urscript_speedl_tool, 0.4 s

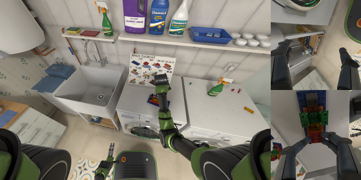R 182 648 465, -2 100 -6, -41 -6 -91, 25, tips 0 -21 145, 12 21 146, -12 21 146. L -219 1084 96, 0 69 72, 0 72 -69, 126, tips 0 75 145, 12 -74 147, -12 -74 147. Base. Head 0 52. Camera 1595, 0 78 62, 100 0 0

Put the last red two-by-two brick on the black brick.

speedl(in_tool([0.001, 0.000, 0.024, -0.01, 0.01, 0.00]), a=5) # right
rq_move(234) # right
set_thumb([0.000, 0.000, 0.000]) # right
set_index([0.000, 0.000, 0.000]) # right
set_middle([0.000, 0.000, 0.000]) # right
speedl(in_tool([0.000, 0.000, -0.001, 0.00, 0.00, 0.00]), a=5) # left
rq_move(0) # left
set_thumb([0.000, 0.000, 0.000]) # left
set_index([0.000, 0.000, 0.000]) # left
set_middle([0.000, 0.000, 0.000]) # left
set_base([0.000, 0.000, 0.000])
set_head([0.00, 0.00])
